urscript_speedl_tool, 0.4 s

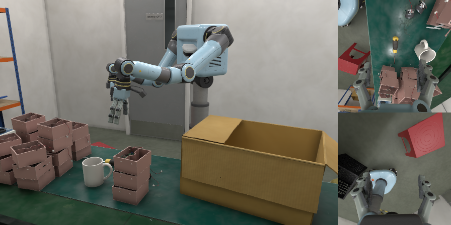R -363 433 1727, 0 100 0, -43 0 90, 104. L -215 350 1110, -15 99 4, -24 1 -97, 104. Camera 576, 0 28 96, 100 0 0

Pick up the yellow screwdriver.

speedl(in_tool([-0.005, 0.001, 0.101, 0.00, -0.03, 0.00]), a=5) # right
rq_move(0) # right
speedl(in_tool([0.013, 0.000, 0.088, 0.00, 0.00, 0.00]), a=5) # left
rq_move(0) # left
